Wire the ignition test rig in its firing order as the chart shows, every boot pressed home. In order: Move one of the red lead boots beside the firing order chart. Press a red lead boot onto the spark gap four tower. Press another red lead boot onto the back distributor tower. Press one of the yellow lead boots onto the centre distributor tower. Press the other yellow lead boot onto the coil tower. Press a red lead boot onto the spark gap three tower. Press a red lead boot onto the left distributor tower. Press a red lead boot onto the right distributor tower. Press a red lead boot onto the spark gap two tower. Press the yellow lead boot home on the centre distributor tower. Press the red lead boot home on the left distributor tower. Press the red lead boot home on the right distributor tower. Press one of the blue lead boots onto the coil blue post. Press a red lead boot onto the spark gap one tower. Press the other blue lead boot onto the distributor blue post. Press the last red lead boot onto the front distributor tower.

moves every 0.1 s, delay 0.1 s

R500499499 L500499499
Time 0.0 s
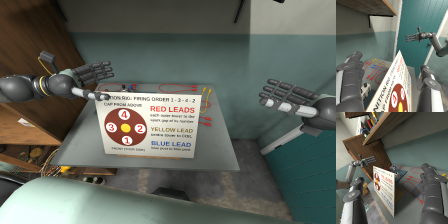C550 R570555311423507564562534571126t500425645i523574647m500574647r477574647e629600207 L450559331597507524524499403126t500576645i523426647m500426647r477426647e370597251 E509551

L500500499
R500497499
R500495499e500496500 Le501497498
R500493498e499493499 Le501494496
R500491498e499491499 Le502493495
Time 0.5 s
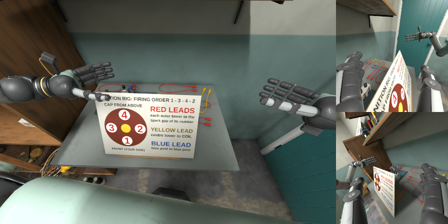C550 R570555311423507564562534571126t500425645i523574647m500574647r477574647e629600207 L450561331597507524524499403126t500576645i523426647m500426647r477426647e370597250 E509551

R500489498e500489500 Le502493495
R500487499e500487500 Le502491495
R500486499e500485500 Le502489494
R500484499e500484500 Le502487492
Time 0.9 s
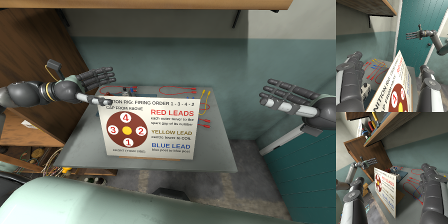C550 R570555311423507564562534571126t500425645i523574647m500574647r477574647e629600207 L450566332597507524524499403126t500576645i523426647m500426647r477426647e371599247 E509551

R500482499e500482500 L500500498e502486492
R500481499e500481500 Le503485492
R500479499e500480500 Le502483492
R500479499e500479500 Le502482492
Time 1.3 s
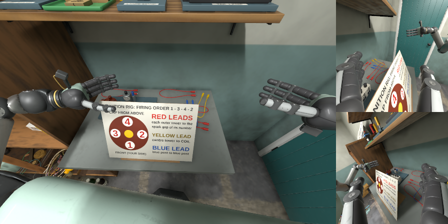C550 R570555311423507564562534571126t500425645i523574647m500574647r477574647e629600207 L450575331597507524524499403126t500576645i523426647m500426647r477426647e372601244 E509551

R500478499e500479500 Le502482493
R500477498e500479500 Le502481493
R500476498e501478501 Le502480493
R500477499e501478501 Le501480494
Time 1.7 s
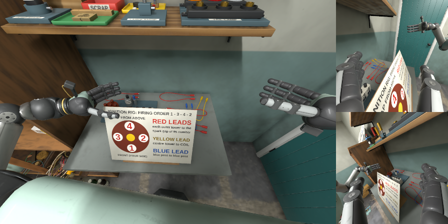C550 R570554311423507564562534571126t500425645i523574647m500574647r477574647e629600207 L450584331597507524524499403126t500576645i523426647m500426647r477426647e373602241 E509551

R500477499e501478501 Le501481495
R500477499e501479501 Le501481495
R500478499e501479500 Le501481496
R500479498e500479500 Le501481496
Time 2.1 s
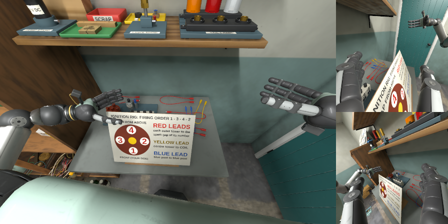C550 R570553311423507564562534571126t500425645i523574647m500574647r477574647e629599208 L450593332597507524524499403126t500576645i523426647m500426647r477426647e374602239 E509551

R500479498e500480500 L500499498e501480496
R499480499e499481500 Le501480497
R499482499e498481499 Le501480498
R500484499e498482498 Le500480499
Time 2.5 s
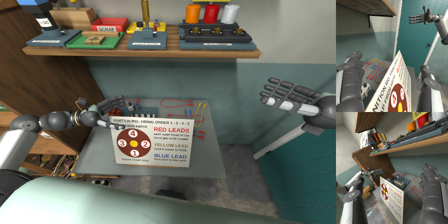C550 R570554311423507564562534571126t500425645i523574647m500574647r477574647e629599208 L450602331597507524524499403126t500576645i523426647m500426647r477426647e374603237 E509551

R500486498e499484498 Le500483499
R500487498e500487499 Le500487499
R500488499e500490500 Le500490500
R500491499e500492501
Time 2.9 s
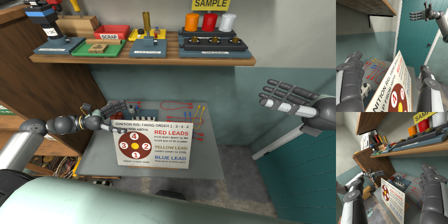C550 R570555311423507564562534571126t500425645i523574647m500574647r477574647e629600207 L450608331597507524524499403126t500576645i523426647m500426647r477426647e374603237 E509551

R500493499e500494500 L500498499
R500495498e500496500
R500497498
hold
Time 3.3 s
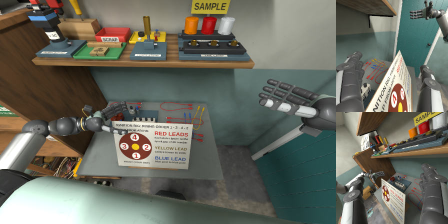C550 R570555311423507564562534571126t500425645i523574647m500574647r477574647e628600207 L450610331597507524524499403126t500576645i523426647m500426647r477426647e374603237 E509551

hold
B502499498
B510494489
B522487475
B534479461
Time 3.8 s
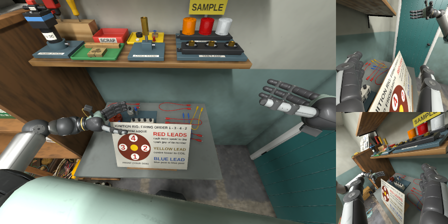C550 R570554311424507564562533571126t500425645i523574647m500574647r477574647e631600210 L451609332597506524524500403126t500576645i523426647m500426647r477426647e376603239 E509551

B543473452
B548469445
B549468443
B546470447
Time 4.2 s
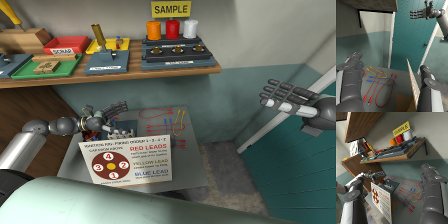C550 R570555311424507564562534571126t500425645i523574647m500574647r477574647e628600206 L450610331597507524524499403126t500576645i523426647m500426647r477426647e374603236 E509551

B541475454
B530481464
L496499495 B519488477
hold
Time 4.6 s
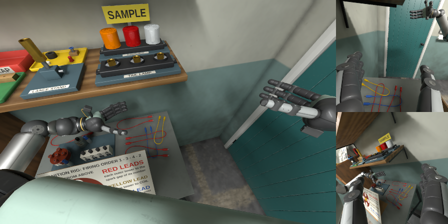C550 R569555310423507564562534571126t500425645i523574647m500574647r477574647e627600205 L450609330597507524524499403126t500576645i523426647m500426647r477426647e373603235 E509551

hold
hold
hold
hold
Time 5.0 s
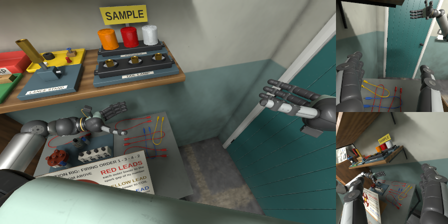C550 R570554311423507564562533571126t500425645i523574647m500574647r477574647e629600208 L450609331597507524524499403126t500576645i523426647m500426647r477426647e375603238 E509551

hold
hold
hold
hold
